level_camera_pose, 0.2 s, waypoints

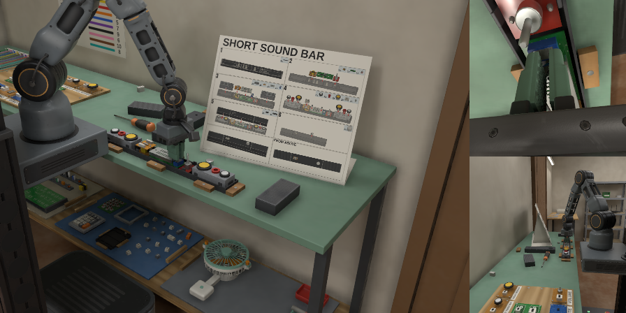R -148 650 1249, 1 100 0, -67 0 -74, 8. Base. Camera 695, 2 46 89, 100 -4 0
R463662562501600500433500426008 B500500500

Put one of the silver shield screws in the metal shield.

R462663561501600499409500459006
